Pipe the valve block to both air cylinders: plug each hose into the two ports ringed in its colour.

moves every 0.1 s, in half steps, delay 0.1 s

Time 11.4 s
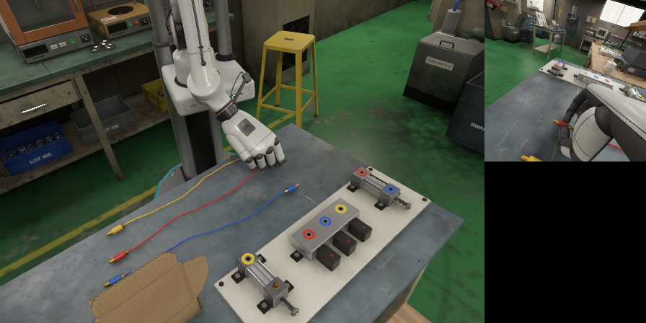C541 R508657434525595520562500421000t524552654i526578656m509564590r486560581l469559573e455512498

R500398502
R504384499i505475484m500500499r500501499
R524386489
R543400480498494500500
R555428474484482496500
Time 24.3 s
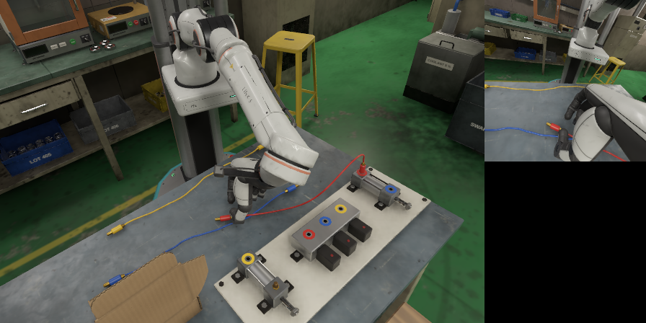C541 R482654384469594490485506599012t524544654i525591657m509562605r486557594l470555584e477572454

R498500500
hold
hold
hold
R491512503
R485526504
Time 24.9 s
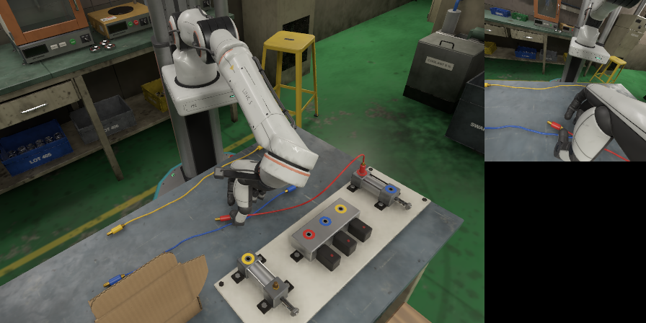C541 R482655384469594489485507599012t524544654i525591657m509562605r486557594l470555584e477573454

R484530502498502500500
R488524500
R492516501
R494510501
R496504499
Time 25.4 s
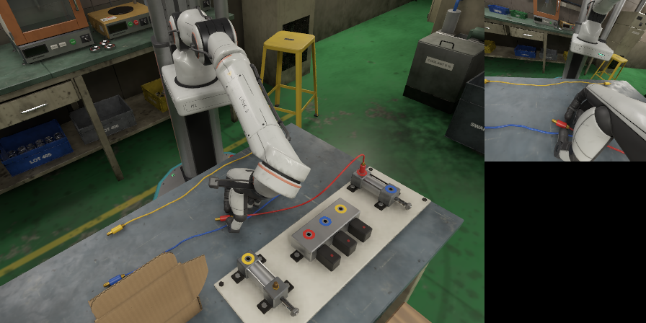C541 R479662384469594488486507599012t524544654i525591657m509562605r486557594l470555584e476574453

hold
hold
hold
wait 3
R499498504
hold
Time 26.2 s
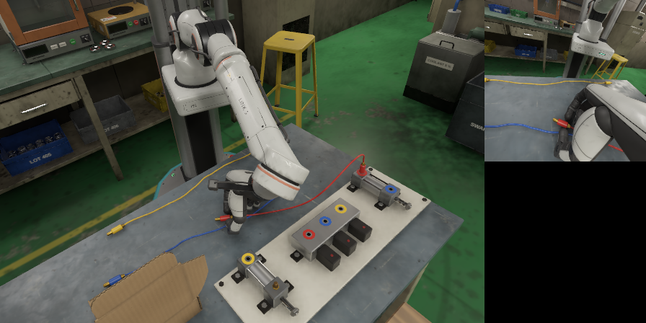C541 R479662383469594488486508599012t524544654i525591657m509562605r486557594l470555584e476574453

hold
hold
Rt500505500i500495500
hold
Ri500495500
Rt500502500i501495500
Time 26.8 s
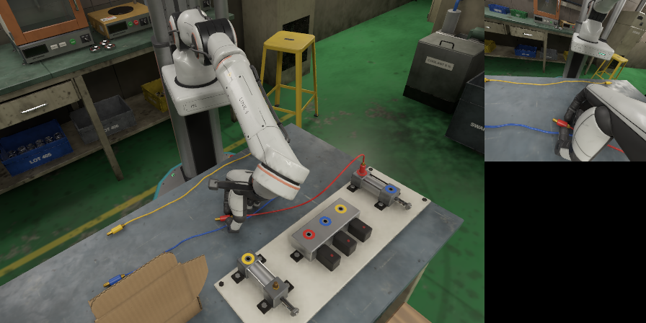C541 R479662383469594488486508599005t525548654i525586657m509562605r486557594l470555584e476574453

Rt500502500i501495500
Rt500502500i501495500
Rt500503500i500495500
Rt500504500i500499500
Rt500502499i500497498r500500499
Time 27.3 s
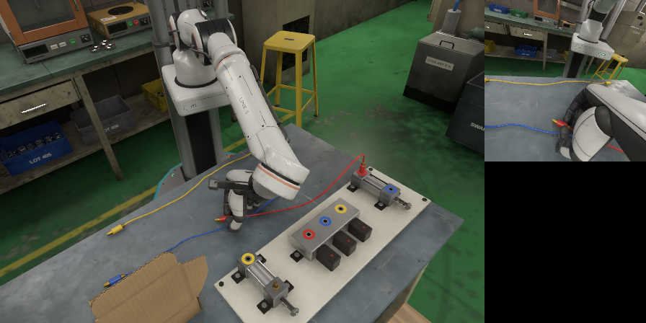C541 R479662383469594488486508599000t525550655i526580657m509562605r486557594l470555584e476574453

Rt500504498i501495497m500500497r500501497l500500498
Rm500500496r500500496l500501497
Rm500500495r500500496l501501496
Rr500501497
Rm500500497r500501497l500500498
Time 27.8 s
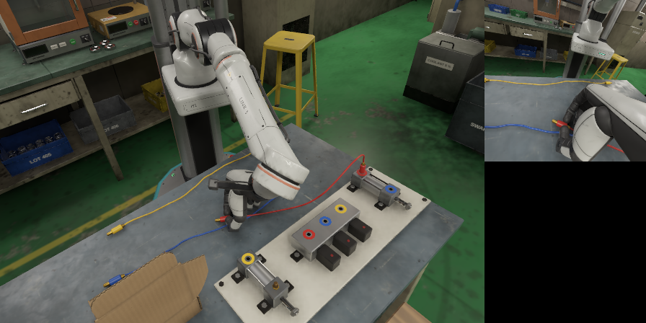C541 R479662383469594488486508599000t524551655i526579656m509562600r486557589l470556581e476574453

hold
R498490502m499500500r499500500
R497472504l501500501
R495452503499502494500m500500502r500500501
R493442503500506484500t501504498i501495498m500500501
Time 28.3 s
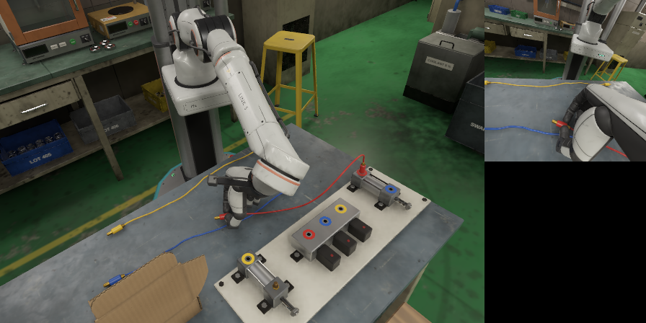C541 R479658384469594488486508599000t524551655i526579656m509562599r486558588l470556580e475572454

R491440503500512472500t501505498i501494498
R488442502500520458500
R486442502498524449500t501507497i501493497m500500499
R486446502498526445500
R489450504496526445500t501508497i501492496r500500499l500500499
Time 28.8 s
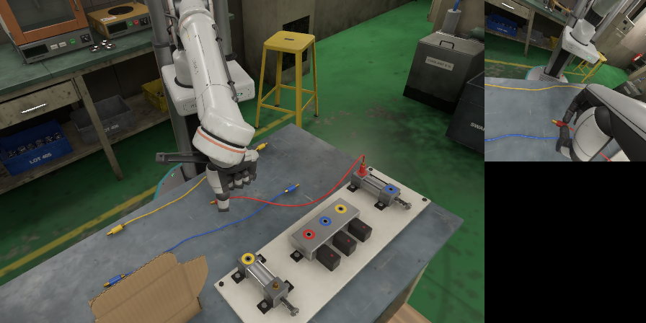C541 R478643384501599488505512599000t524551655i526579657m509562599r486558589l470556580e464555457

R491454503494526446500
R496456501494528448500t501510496i502490495m500500499
R500460500492530448500
R506462499490530448500t501511495i502489494r499501499l501500499
R515466496489532450500
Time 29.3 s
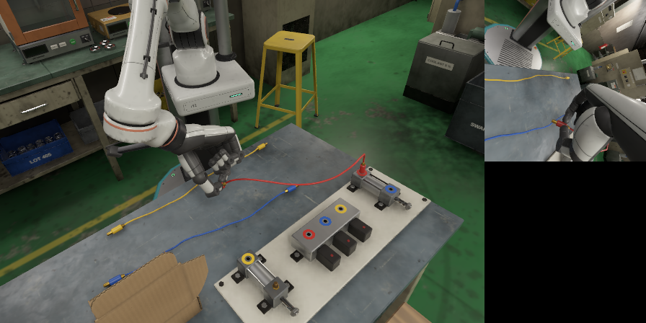C541 R480631383543587475536509593000t525551655i527579657m509562598r486558588l470556579e447539464

R524472491489532452500
R530478488487536454500t501513494i502487493m500500499r500500499l500501499
R538484488486538457500
R545490485486542459500
R554494480483544463500t502514493i503486492m500500499r500500499
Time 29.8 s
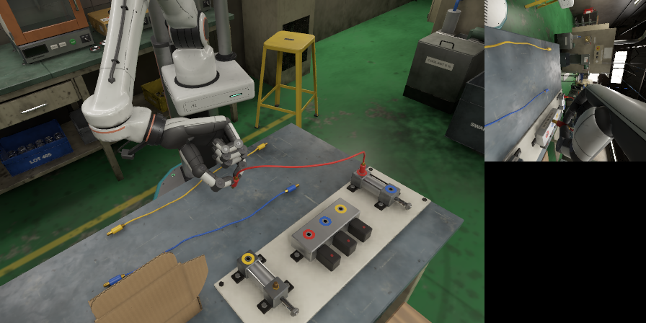C541 R489623378561560448567497574000t524551655i526578657m509562597r486558586l469557578e440530472

R562496477482546471500
R575498471481550479500t502515493i503485491m500500498r500501499l501500499
R588498465478554487500t502516492i503484490r500501499
R597504460478552497500
R606514453483548507500t502517492r500500499
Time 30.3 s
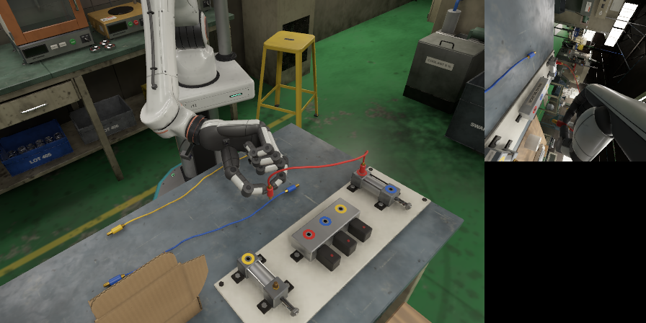C541 R508622367538537415592491538000t525551655i527578657m509562595r486559585l470557577e447523479

R595534460488536510500t502518491i503483489m500501499l500500499
R566554476495520509500
R532558489497508504500t502519490i504482488r500501499
R510544498
R502528502i504481488m500500499r500501499l501501499
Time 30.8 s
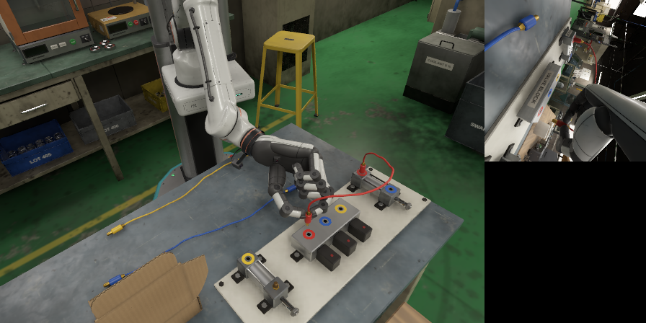C541 R524633358515533407599500516000t524552655i526578657m509563594r486559584l469557576e463528476

R500512502t502520489i504480487r499500499
Rt502519490i503481488m500500497r499501497l500501498
Rt501514493i502485491m500501496r500501496l500501497
Rt501513494i502486492r500501497
Rm500501498r500501498
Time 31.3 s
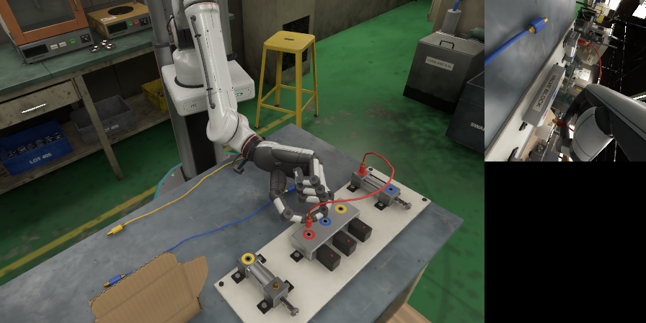C541 R524636358516533407599500516000t524552655i526578657m509564590r486560580l469559573e464530474

hold
hold
hold
hold
hold
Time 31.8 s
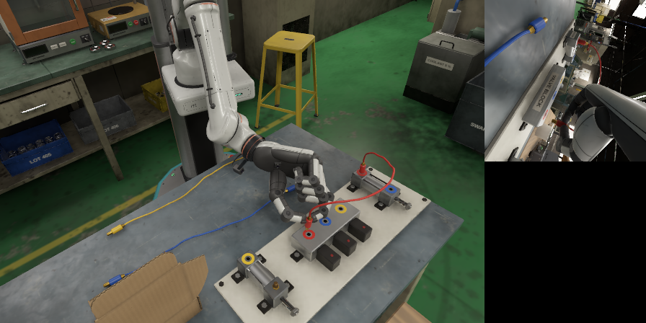C541 R524636358516533407599500516000t525552655i527578657m509564589r486561580l469559572e464530474

hold
hold
R499504504
R501510506499500496500
R501514508497500493500
R501514508
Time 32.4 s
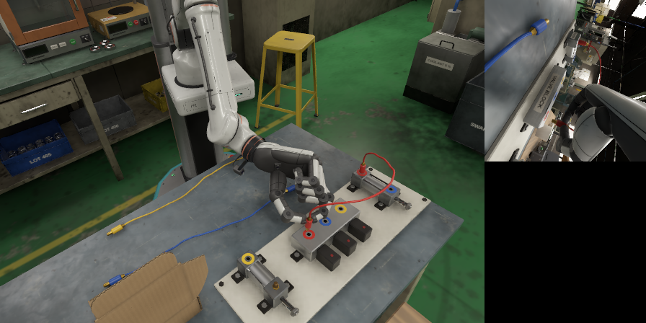C541 R525637358516532407599499516000t525552655i527578657m509564589r486561580l469559572e464531473

R499512506498500498500
R500510502
R498508500
R500506500
R500502500
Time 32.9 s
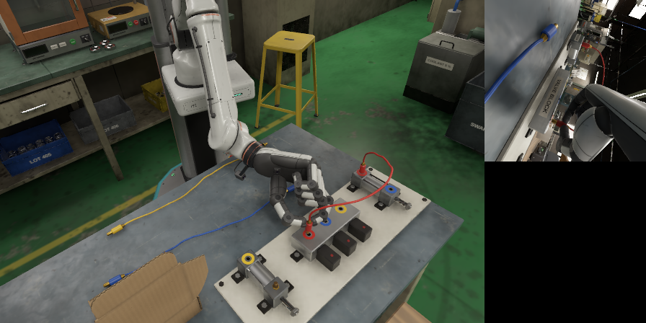C541 R525641359517531406599497516000t525552655i527578657m509564589r486561580l469559572e465534471

R502500498
R502502498
R502502498
R498502502
R495504503
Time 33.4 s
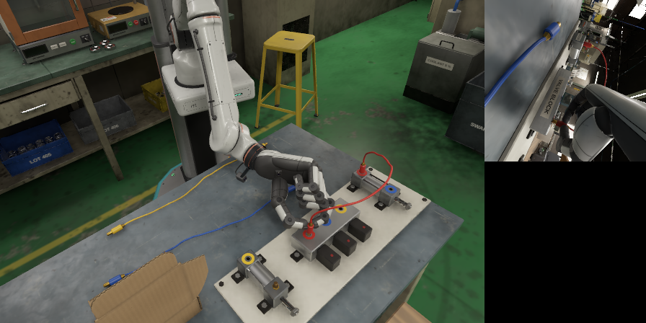C541 R526642358517531406599497516000t524552655i527578657m509564589r486561580l469559572e465535470

R495504503t502515493i502485490
Rt503517491i503482488
Rt503520489i503479486
Rt504523488i505477485
Rt504525486i506475483
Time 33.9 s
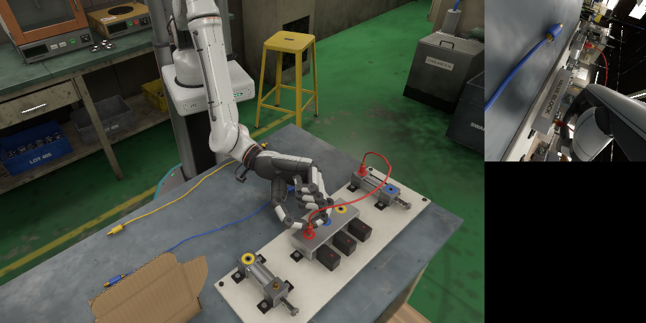C541 R525642359517531406599497516000t524552655i526578657m509564589r486561580l469559572e465535470

Rt504528484i506473480
hold
R500502502500500498500
R497508504501500496500
R497514506501500492500
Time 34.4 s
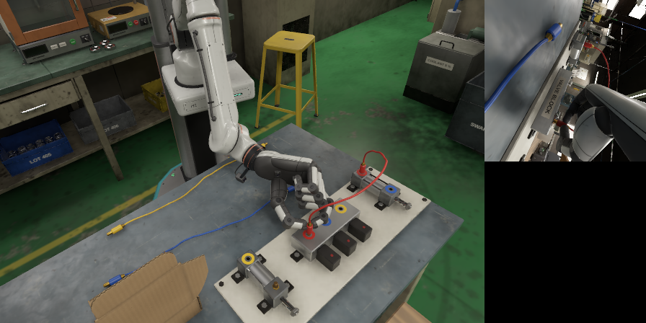C541 R525642359517531406599496516000t524552655i526578657m509564589r486561580l469559572e465535470

R497518506503500492500
R497518506503500492500
R497522506501500492500
R497526506501500490500
R497528506503500490500
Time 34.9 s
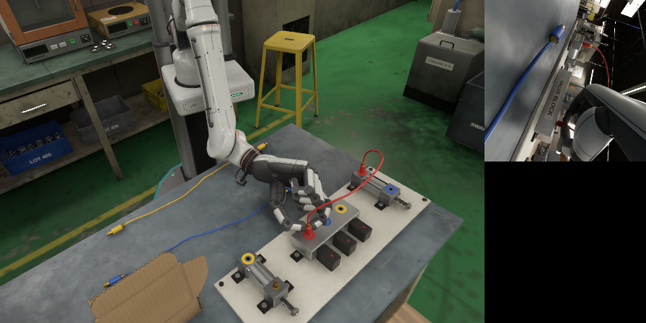C541 R525644359519530407598489516000t522552655i526579657m509564589r486561580l469559572e465538467

R497526504503500492500
hold
hold
R497516506502500502500t508525486i505474482
R499512506501500506500t508521489i505477485
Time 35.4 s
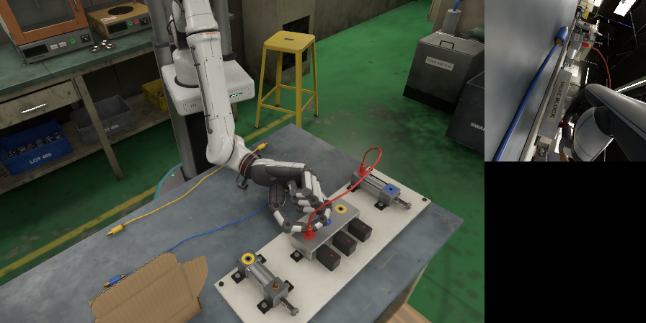C541 R525646359521529407597484517000t520553654i526579658m509564589r486561580l469559572e465540466

R499508504501500508500t507518491i504480488
R499502504501500508500t507516492i504482489
R499498504499502508500t506515493i503484490
R499494504499502508500t505514493i503485490
R499494504499500504500t505513493i503486491
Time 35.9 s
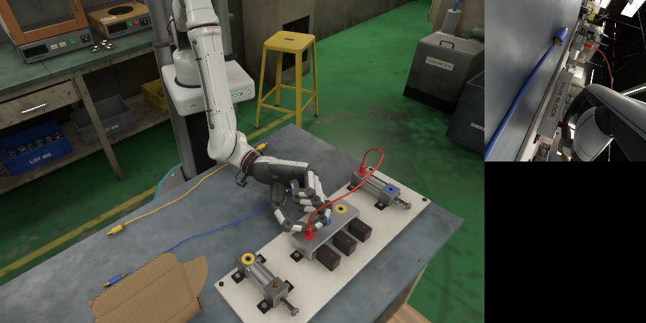C541 R525645359518531407598491516000t521552655i526579658m509564589r486561580l469559572e465538468

R499494504t505513494i503486492
Rt504512494i503487492
hold
Rt502509496i501490495
R497498504t501503498i500497498
R497498506500500500500t500499500i500501500
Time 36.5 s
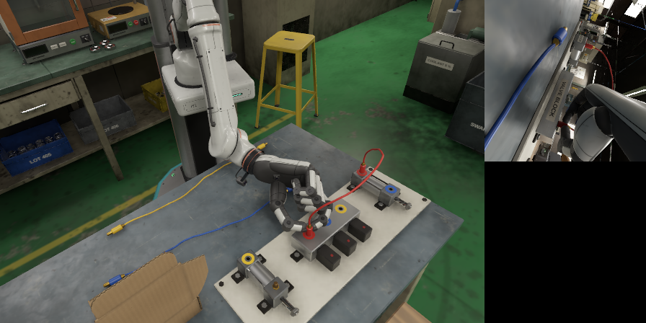C541 R525645359518531407598493516000t522552655i526579658m509564589r486561580l469559572e465537468

R495498505t500499500i500501500
R497498506t500498500i500502500
R497498506t500497500i500502500
R497498510t500494500i499507499m500499502r500499502l500499502
R494494523t502492500i499509499m500499508r500500505l500499504
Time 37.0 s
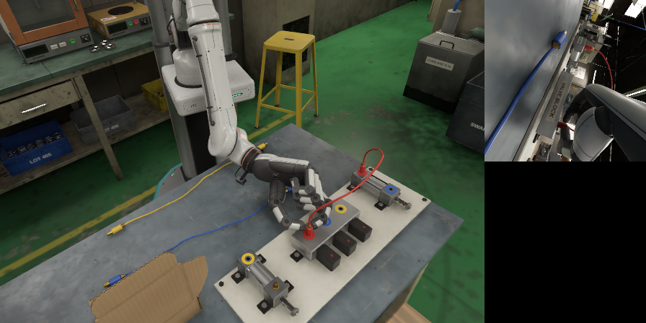C541 R525645361518531407598493516003t522549655i526582658m509564589r486561580l469559572e465537469

R490490537t502495500i499507499m500499508r500498505l500498504
R474486553m500500509r500497509l501498507
R453480558t501500500m500499508l501498506
R427466552502500498500m499499507r500499507l500501504
R411452539507502497500m499500503r500500503l501500502
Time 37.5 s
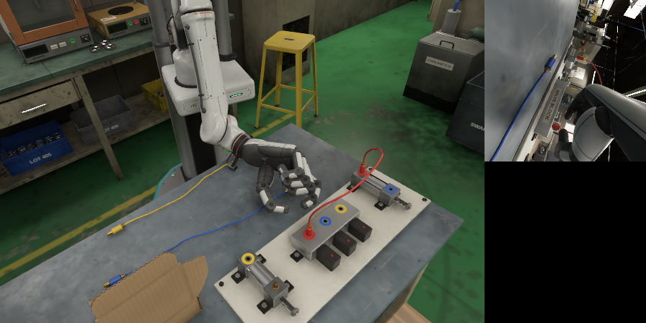C541 R517642373518531407598493516012t524543655i525590657m509562603r486557591l469556581e462530474

R425438525522506485500m500500502r500500502l501500502
R452430513540510474500
R473432516549510471500l500499502
R488444525551510473500
R501466533552510478500
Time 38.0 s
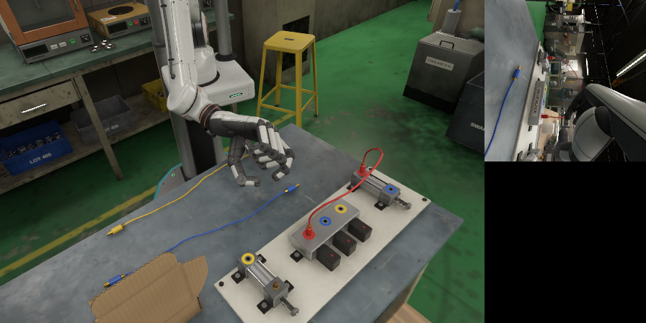C541 R503626380521555419596471505012t524543655i525591657m509562605r486557594l470556584e451517489

R511486536554510480500
R517502537555512482500
R517508533555516484500
R517514533555518486500
R518516531554520488500
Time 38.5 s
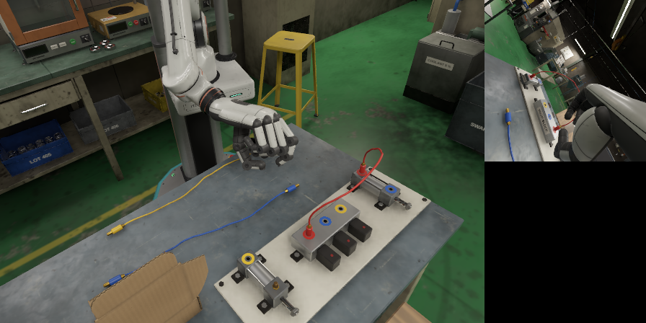C541 R507627391525585453588460474012t524543655i525591657m509562605r486557594l469555585e451512498

R518520527552524490500
R518526527552526492500
R518534525552530494500
R515538522549532495500
R515546520547534497500
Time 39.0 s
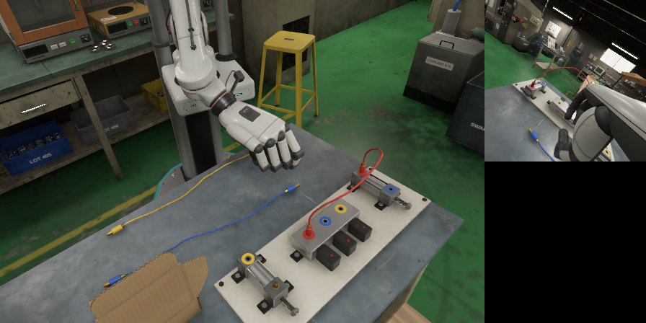C541 R512636400526596492573475437012t524543655i525591657m509562605r486557594l469555585e453512497

R512552514543536498500
R510558512534532501500
R507556509524524502500
R505546507512512500500
R503534505
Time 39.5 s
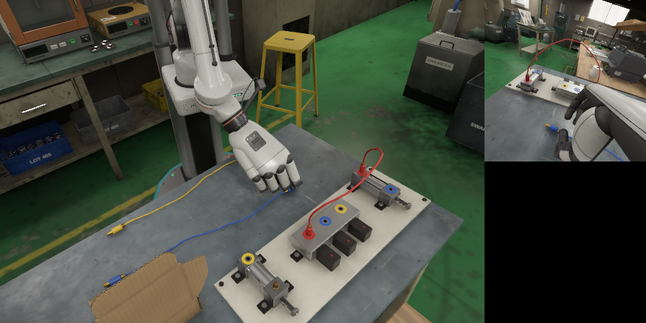C541 R515651405528594517553500415012t524543655i525591657m509562605r486557594l469555585e458517490

R502516502
R500504502
hold
hold
hold
R506514501500502502500
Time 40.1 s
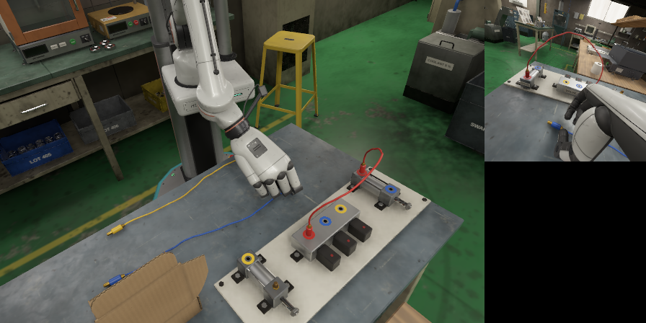C541 R516655405528594517552500415012t524543655i525591657m509562605r486557594l469555585e459519487

R514530500500504502500
R516532502
R510524503498502500500
R506516503
R504512503
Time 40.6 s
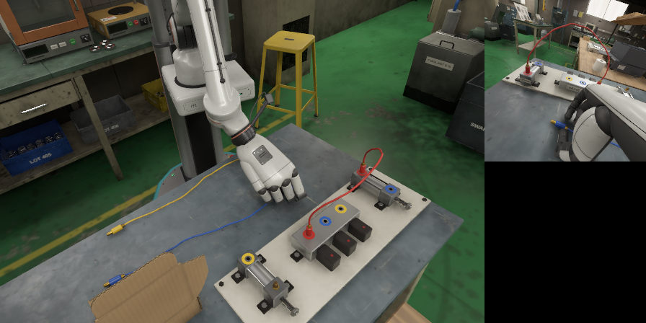C541 R518661405527595517551501414012t524543655i525591657m509562605r486557594l469555585e462522484

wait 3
Ri500499500
hold
hold
R499498504t500504500i500495500
hold
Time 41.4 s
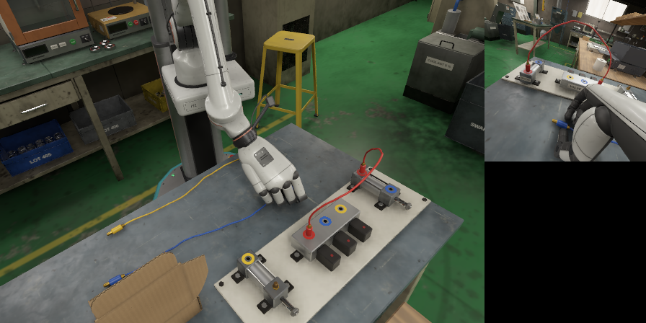C541 R519663405528595516550500414011t524543655i525590657m509562605r486557594l469555585e462523483

R500496502t500504500i500495500
Rt500503500i501495500
Ri501495500
R500498502t500503500i501495500
Rt500503500i500495500
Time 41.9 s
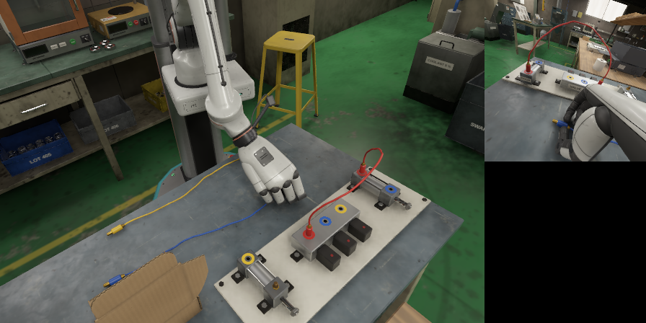C541 R519662405528595516550500414002t524549655i526582657m509562605r486557594l469555585e462522483

Rt500499500i500499500
Rt500502498i500497497m500500499r500500499l501500499
Rt501507496i501493495m500499495r500500496l501501496
Rt501510495i501491495
Rt501509497i501493497m500500495r500500496l501501496
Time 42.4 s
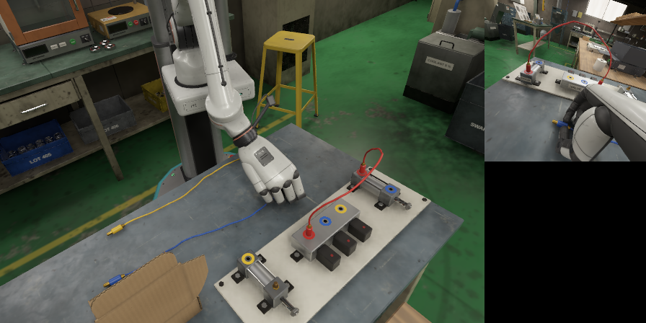C541 R519662405528595516550500414000t524550654i526579656m509562604r486557592l470556583e462522483

Rt501509497i501492497m500500495r500500496l501501496
Rr500500496
Rt502510496i502491496m500500496r500501496l500501497
Rm500500496r500501496l500501497
hold
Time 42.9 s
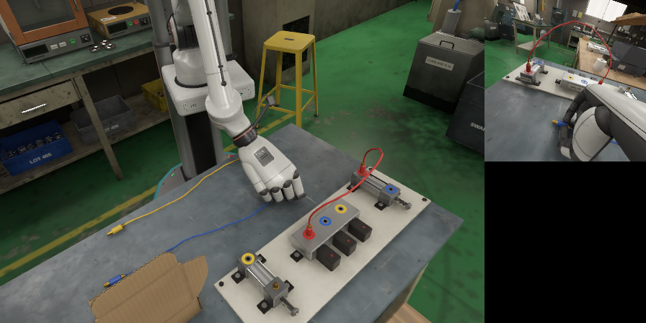C541 R519662405528595516550500414000t524551654i526578656m509561596r486557585l470557577e462522483

Rt501510496m500501496r499501497l500501497
R498496502t502512494i502488494
R498480502t503521489i504481488m500502499r499502499
R499460506t504527484i505475483m500501500r500502499
R508440513498498500500t504528484m500501499r500502499
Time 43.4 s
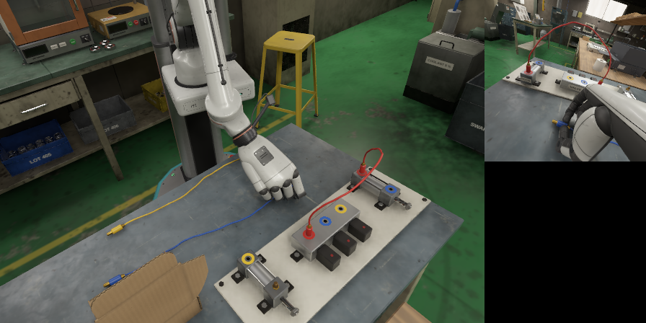C541 R519661406528595516550500414000t525551654i526578656m509563591r486559581l469559573e462521484

R522428526496492499500i506474483
R547428550486476500500r500501499
R568434573475460502500l500500499
R577446582469452501500
R575460582469450501500
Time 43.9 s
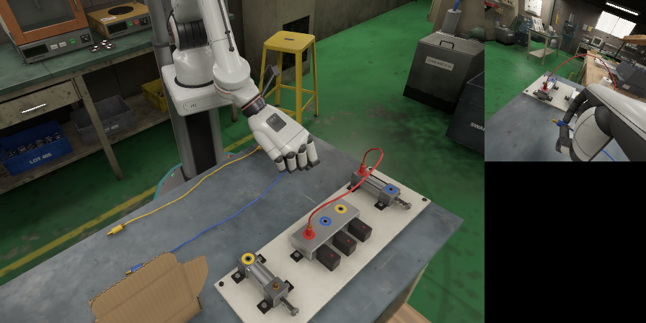C541 R529643415525596510564491424000t525552655i526578657m509564590r486561580l469559573e461513499

R573468580468450499500
R570468575466452497500
R566468575464452497500
R561468566462454496500
R550466528458462496500
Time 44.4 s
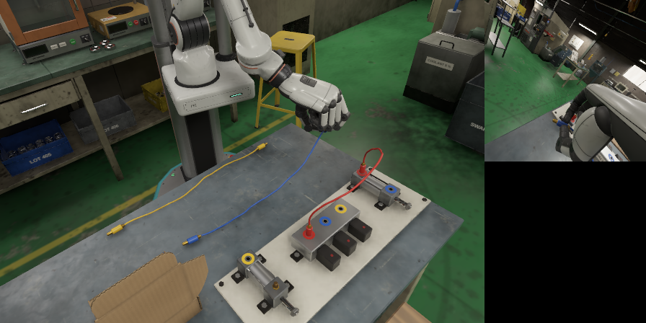C541 R549634436524596488590474466000t525552655i526578657m509564590r486561580l469559572e461508512

R535466485454470495500
R505474440450478496500
R476486405447488500500
R460494389445494504500
R460496389444496508500
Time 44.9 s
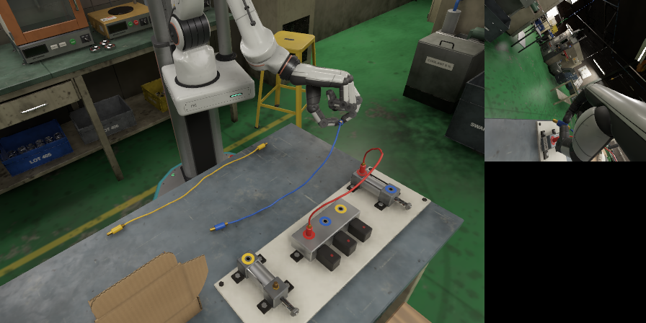C541 R555626426531583453595468504000t525552655i526578657m509564590r486561580l469559572e462508511

R460494389444498512500
R459494387443502514500
R461496385447504516500
R463498385451506517500
R461506385457508516500
